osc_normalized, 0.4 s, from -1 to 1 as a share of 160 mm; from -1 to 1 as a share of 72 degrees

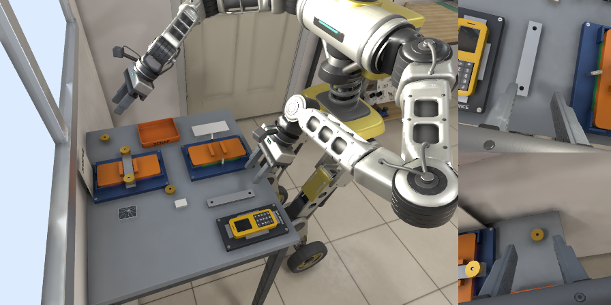R 634 -200 125, 70 -3 -71, -4 -100 0, 45. L 357 143 78, 45 -5 -89, -11 -99 1, 42. Base. Camera 643 547 650, -32 -62 -72, -91 41 6

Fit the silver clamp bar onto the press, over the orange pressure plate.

[0.000, 0.000, 0.000, 0.000, 0.000, 0.000, 0.18, 0.025, 0.077, -0.143, 0.003, 0.007, -0.001, 0.23, 0.000, 0.000, 0.000]
